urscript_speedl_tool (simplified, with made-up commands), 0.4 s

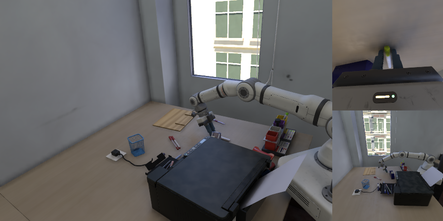R 208 768 1258, 36 87 -34, 69 0 73, 20. Base. Camera 785, -4 43 90, 100 9 0

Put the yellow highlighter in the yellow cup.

speedl(in_tool([-0.011, 0.000, -0.021, 0.00, 0.00, 0.00]), a=5)
rq_move(235)
set_base([0.000, 0.000, 0.000])
